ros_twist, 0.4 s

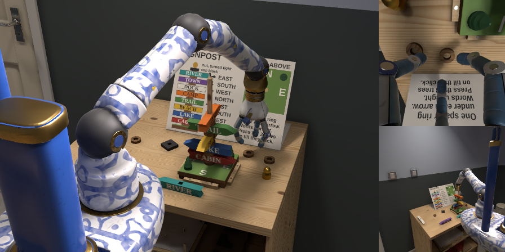R 601 -207 830, 0 0 -100, 50 87 0, 56, tips 0 -36 146, 31 18 146, -31 18 146. Base. Camera -704 -517 1666, 80 32 -51, 37 -93 -2

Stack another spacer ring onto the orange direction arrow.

twist: {linear: {x: 0.000, y: 0.000, z: -0.050}, angular: {x: 0.00, y: 0.00, z: 0.00}}
gripper: {position: 0.055}
thumb: {thumb_x: 0.000, thumb_y: 0.000, thumb_z: 0.000}
index: {index_x: 0.000, index_y: 0.000, index_z: 0.000}
middle: {middle_x: 0.000, middle_y: 0.000, middle_z: 0.000}
cmd_vel: {linear: {x: 0.000, y: 0.000}, angular: {z: 0.000}}
